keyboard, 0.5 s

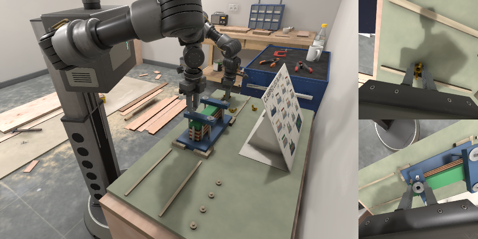R 46 417 740, 0 100 0, 67 0 74, 28. L 278 566 1123, -1 100 0, -45 0 -89, 20. Base. Camera 600, -1 54 84, 100 2 0

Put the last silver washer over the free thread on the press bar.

R> a10 f9 w12 x27 L> x20
